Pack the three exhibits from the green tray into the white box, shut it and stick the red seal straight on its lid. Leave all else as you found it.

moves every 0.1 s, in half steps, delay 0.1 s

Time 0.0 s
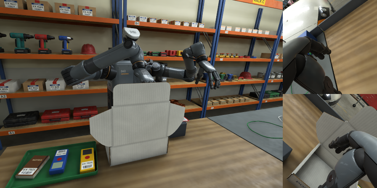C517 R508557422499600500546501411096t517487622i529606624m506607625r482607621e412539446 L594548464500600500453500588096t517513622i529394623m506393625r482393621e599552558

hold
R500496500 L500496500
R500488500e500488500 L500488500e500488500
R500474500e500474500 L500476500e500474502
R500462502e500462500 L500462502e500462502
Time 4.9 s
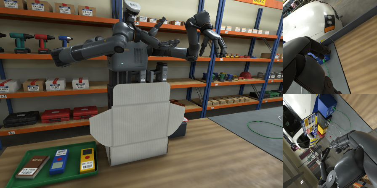C517 R530481436582446518557582490096t517487622i529606623m506607625r482607621e398516453 L594506464500600500453500588096t517513622i529394623m506393625r482393621e599510558

R471458451586530462500
R463476446590532465500
R456496441592532465500
R448518441592534463500
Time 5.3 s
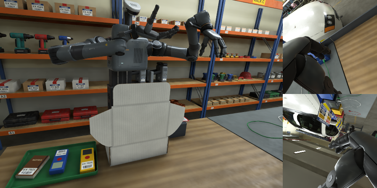C517 R523473422562434458577559521096t517487622i529606623m506607625r482607621e393514455 L594506464500600500453500588096t517513622i529394623m506393625r482393621e599510558

R441540442592538463500e479488512
R437558450590542465500e477484512
R428570455588546466500e477480512
R411564449586552466500e479478512
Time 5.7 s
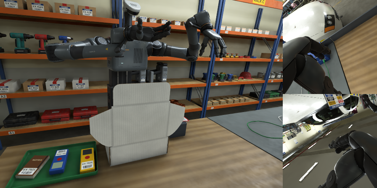C517 R509484408528470409595519523096t517487622i529606623m506607625r482607621e388511458 L594506464500600500453500588096t517513622i529394623m506393625r482393621e599510558

R389544439578560465500e485482511
R379528440572564467500
R378526458567564472500
R385532481564560478500
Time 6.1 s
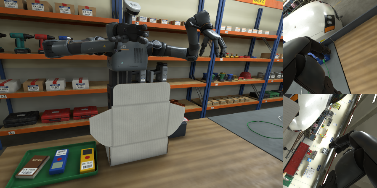C517 R484496396484524404598493482096t517487622i529606623m506607625r482607621e384507461 L594506464500600500453500588096t517513622i529394623m506393625r482393621e599510558

R396540498564554484500e491486507
R408546513561546488500e491492507
R419548524559540492500e489488509
R432542534555532495500
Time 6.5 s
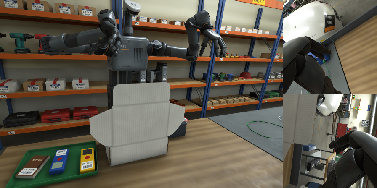C517 R462507397458565437583501445096t517487622i529606623m506607625r482607621e381503463 L594506464500600500453500588096t517513622i529394623m506393625r482393621e599510559

R450534533553518497500
R473530526547496497500e491494507 L500500500
R497526514541476494500e491496507
R509520509533466487500e493498505
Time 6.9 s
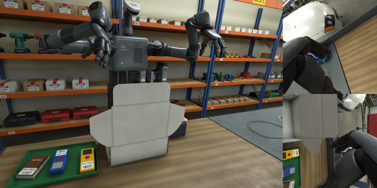C517 R453515405456584468580521444096t517487622i529606623m506607625r482607621e378501466 L594506464500600500453500588096t517513622i529394623m506393625r482393621e599510558

R515512508528464481500e491502507
R517506508522466478500e491500509
R517500510518470478500e491500507
R517494510514474477500e491498507
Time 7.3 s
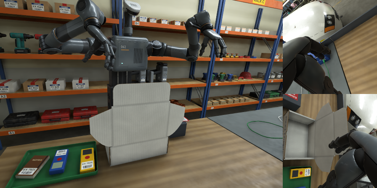C517 R457518407475594477594518470096t517487622i529606623m506607625r482607621e376501467 L594506464500600500453500588096t517513622i529394623m506393625r482393621e599510558

R515490510512476477500e491502507
R513486507508480479500e495500506
R513486507506484480500e493502505
R512486505506486482500e496500502
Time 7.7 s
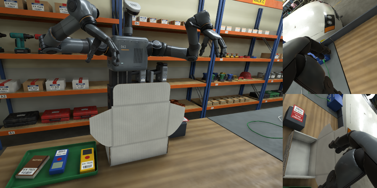C517 R461516409494598482599504487096t517487622i529606623m506607625r482607621e375501469 L594506464500600500453500588096t517513622i529394623m506393625r482393621e599510558

R510488505504488484500e496502504
R508488503501492486500e498502504
R506492503501494490500e496498502
R502494502503496494500
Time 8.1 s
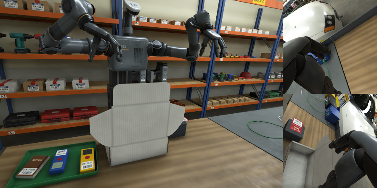C517 R463513410506598484600493495096t517487622i529606623m506607625r482607621e374502470 L594506464500600500453500588096t517513622i529394623m506393625r482393621e599510558

hold
hold
hold
B499500495
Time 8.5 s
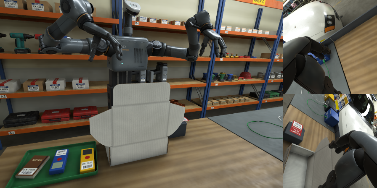C517 R463513410508599485600491496096t517487622i529606623m506607625r482607621e374501470 L594506464500600500453500588096t517513622i529394623m506393625r482393621e599510558

B497500481
B494500462
L494498499 B491500445
R490500501 L490496499 B490501436
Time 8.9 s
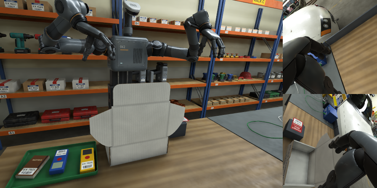C517 R453513412506599485599492489096t517487622i529606623m506607625r482607621e369501476 L587506457499600500459500591096t517513622i529394623m506393625r482393621e598510553

B489501433
B489501437
B491501446
B493500460
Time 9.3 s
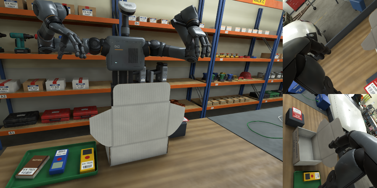C517 R421513423504599483595491470096t517487622i529606623m506607625r482607621e353501501 L561505440500600500478500598096t517513622i529394623m506393625r482393621e592510532

B496500478
R506500499 L504502498 B502500494
R506500497 L506502501 B513500503
B526500505
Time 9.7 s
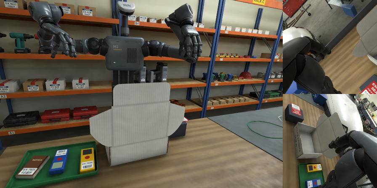C517 R413513427503598483593491465096t517487622i529606623m506607625r482607621e348501512 L553505436500600499484501599096t517513622i529394623m506393625r482393621e589510523

B540500506
B550500506
B557500507
B558501507
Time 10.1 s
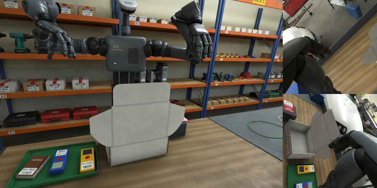C517 R419513408503599483594491466096t517487622i529606623m506607625r482607621e351501495 L559505420500600499482501598096t517513622i529394623m506393625r482393621e592510511

B556501507
B550500506
B540500503
L497496506 B528500503
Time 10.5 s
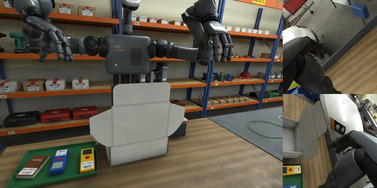C517 R426513383503599484594492468096t517487622i529606623m506607625r482607621e357501468 L566506398500600500480500598096t517513622i529394623m506393625r482393621e598510490

R495496508498500500500 B513500503
R497496510
hold
hold
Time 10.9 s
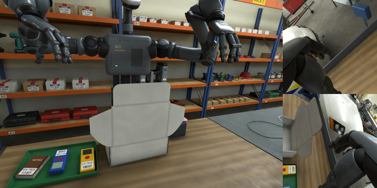C517 R428513378503599483595491469096t517487622i529606623m506607625r482607621e359501460 L568506393500600500479500598096t517513622i529394623m506393625r482393621e599510483

hold
hold
hold
hold
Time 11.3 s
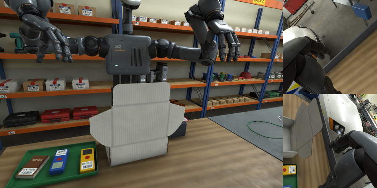C517 R428513378503598483595491469096t517487622i529606623m506607625r482607621e359501461 L568506394500600500479500598096t517513622i529394623m506393625r482393621e599510483

hold
hold
R506522499t500501501i500499501m500498500r500498500
R513548495t500507502i499493501m500493500r501493500
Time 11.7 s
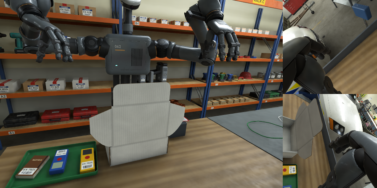C517 R428513379503598483595491469096t517487622i529606623m506607625r482607621e359501461 L568505395500600500479500598096t517513622i529394623m506393625r482393621e599510483

R521574494t500511502i499489501m500488500r501488500
R527590495500496502500t500514501i499486501m500488500r501488500
R530602497502484504500t500512500i499493500m500488500r501489500
R532608497505470509500t500508501i500496501m500499500r500495500
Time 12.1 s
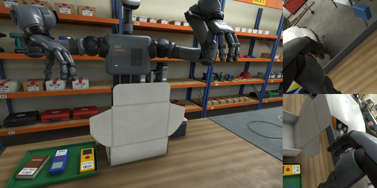C517 R432530378503599484596492471077t517500624i528593625m506595625r483594621e359507461 L568506394500600500479500598096t517513622i529394623m506393625r482393621e599510483

R535610493507458509500t499500500i500499500m500499500r500499500
R539610494507450509500t500506500i500498500m500499500r500498500
R541608494507446507500t500517499i499492500m500493500
R539606494506448505500t500498500i500500499m500498500r500498500
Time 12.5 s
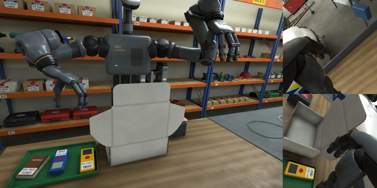C517 R440554377501599489600499504068t517506624i527590625m506592625r484590621e366519452 L568506394500600500479500598096t517513622i529394623m506393625r482393621e599510483

R539606494506458503500t500502500i500497500m500497500
R537604494504472500500t500491500i500502500m500501500
R529602493500486500500t500496499i500501500
R519594496
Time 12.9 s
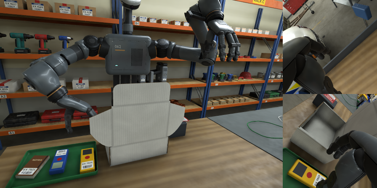C517 R448577375502600494595500531064t517508624i527588625m506589625r484589621e378530443 L568506394500600500479500598096t517513622i529394623m506393625r482393621e599510483

R510574499500500500500
R504550500
R502524500
hold
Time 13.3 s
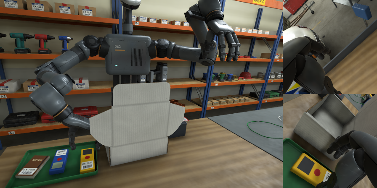C517 R450591375502600494595499532068t517505623i527589625m506589625r484589621e383536442 L568506394500600500479500598096t517513622i529394623m506393625r482393621e599510483

hold
hold
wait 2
R484512498495500512500t500503500i500499500m500499500r500498500e492490499
R470524499492500521500t500507500i500496500m500498500
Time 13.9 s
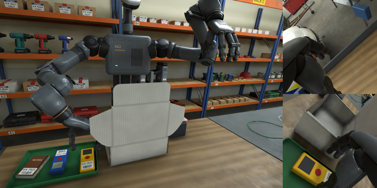C517 R450591375502600494595500531068t517505623i527589625m506589625r484589621e383536443 L568506394500600500479500598096t517513622i529394623m506393625r482393621e599510483

R474528499494500520500t500503500i500499500m500499500
R482532500497500512500t500499500i500499500m500499500
R492528499497500506500t500497500m500499500
R498520500t500498500
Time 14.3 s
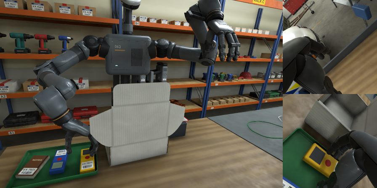C517 R445597375490599489594513531062t517509623i527587625m506588625r484587621e382535443 L568506394500600500479500598096t517513622i529394623m506393625r482393621e599510483

R500510500
hold
hold
hold
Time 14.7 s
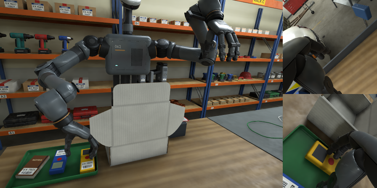C517 R444599375490599489594514531063t517507623i527586625m506587625r484587621e382536443 L568505394500600500479500598096t517513622i529394623m506393625r482393621e599510483

R490506497
R482506494i500501500
R477504494
R475502493
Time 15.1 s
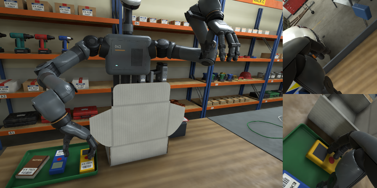C517 R443599374490599489594513531065t517507623i527589624m506587625r484587621e382536443 L568506394500600500479500598096t517513622i529394623m506393625r482393621e599510483

R480496494i500497501
R492488497500500500500
R512488501503500492500i500498500
R528498505505500486500
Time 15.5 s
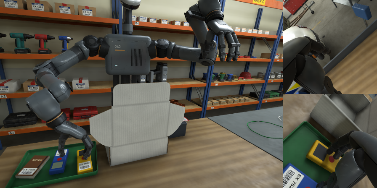C517 R440598373490599489594513531064t517507623i527587625m506587625r484587621e381535444 L568506394500600500479500598096t517513622i529394623m506393625r482393621e599510483

R536506506506500482500i500500499
R532508503506500484500i500501500
R518506502503500490500
hold
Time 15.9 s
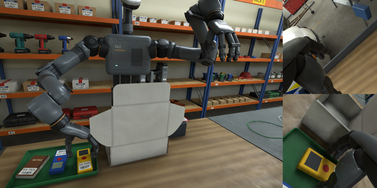C517 R447599374501600494595501531064t517507623i527587625m506587625r484587621e384537443 L568506394500600500479500598096t517513622i529394623m506393625r482393621e599510483

hold
hold
R500510500500492500500t500501500r500496500
R500522500500484500500t500506500i500497500m500498500
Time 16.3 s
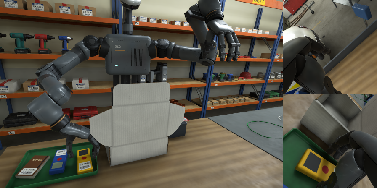C517 R447599374502600493595500532064t517507623i527587625m506587625r484587621e384538443 L568505394500600500479500598096t517513622i529394623m506393625r482393621e599510483

R502532500500486500500t500503500i500498500r500498500
R500532498t500504500r500499500
R500520500t501510500i500494500m500496500r500499500
Rt500502500i500499500m500500501
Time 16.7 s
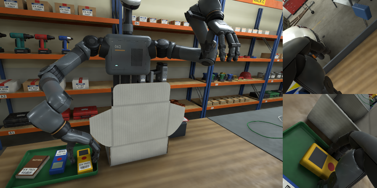C517 R447605374503600493592500539057t517511623i527585625m506583624r484584621e387539441 L568506394500600500479500598096t517513622i529394623m506393625r482393621e599510483

Rt500498500i500499500m500501500
R500506502t499500500i500498500m500498500r500497500
Rt500504500i499492500m500495500r501492500
Rt500504500i499490500r501490500
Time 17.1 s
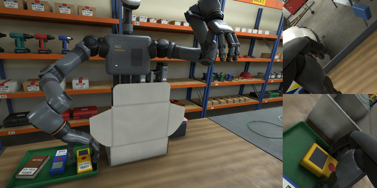C517 R447605374504600493592499539051t517513624i527582625m506580624r484582621e388540442 L568506394500600500479500598096t517513622i529394623m506393625r482393621e599510483

Rt500499500i500495500m500501501r500495500
Rt500504500i500499500m500500501r500499500
Rt501513498i500497499m500499499r500499500
Rt501521497i500493499m500496499
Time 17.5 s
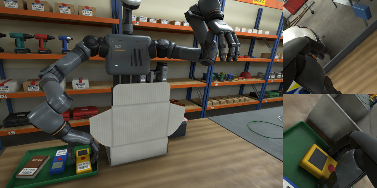C517 R448605374504600493592499539048t517513624i526577625m506578625r485577621e388540442 L568505394500600500479500598096t517513622i529394623m506393625r482393621e599510483

Rt501520497i499491499
Rt501519497i499488498m500494499r500497499
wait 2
R500484504
R501466508
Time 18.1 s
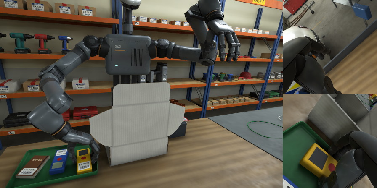C517 R448605374504600493592499539045t517516624i526577625m506578624r485577621e388540442 L568506394500600500479500598096t517513622i529394623m506393625r482393621e599510483

R505448515
R507440527
R514428544e460474518
R522420560500502500500e453470524
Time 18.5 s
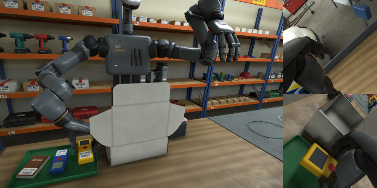C517 R449594379503600493592500539045t517516624i526577625m506578624r485577621e383537444 L568506394500600500479500598096t517513622i529394623m506393625r482393621e599510483

R535420572500504500500
R549434575502504500500
R565460559502506500500
R579486538
